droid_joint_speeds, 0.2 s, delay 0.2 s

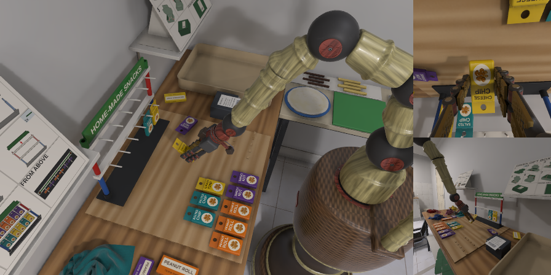R joints 4 10 52 96 1 -14 -2, 648 -42 884, 59 -4 -81, 5 100 -2, 46. Torso joints 256. Base. Camera 401 652 1832, 16 -63 -76, -96 -28 2

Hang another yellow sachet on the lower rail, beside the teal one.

[0.03, 0.33, 0.27, -0.42, -0.16, -1.13, 0.18, 0.66, 0.000, 0.000, 0.000, 0.00]
